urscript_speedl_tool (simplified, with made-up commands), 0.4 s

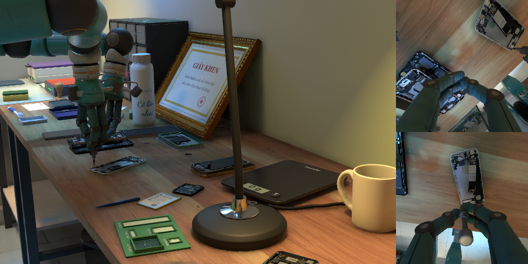R -250 323 1206, 1 100 -1, 63 -1 -77, 4, tips 0 -11 145, 12 10 146, -12 11 146. L -250 339 1356, -20 95 -24, -34 -30 -89, 0, tips 0 5 145, 12 -3 147, -12 -5 146. Base. Camera 391, -1 25 97, 100 2 0

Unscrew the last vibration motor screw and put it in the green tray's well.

right: speedl(in_tool([0.000, -0.001, 0.008, 0.00, 0.00, 0.00]), a=5)
right: rq_move(255)
right: set_thumb([0.000, 0.000, 0.000])
right: set_index([0.000, 0.000, 0.000])
right: set_middle([0.000, 0.000, 0.000])
left: speedl(in_tool([0.000, 0.000, 0.000, 0.00, 0.00, 0.00]), a=5)
left: rq_move(255)
left: set_thumb([0.000, 0.000, 0.000])
left: set_index([0.000, 0.000, 0.000])
left: set_middle([0.000, 0.000, 0.000])
set_base([0.000, 0.000, 0.000])
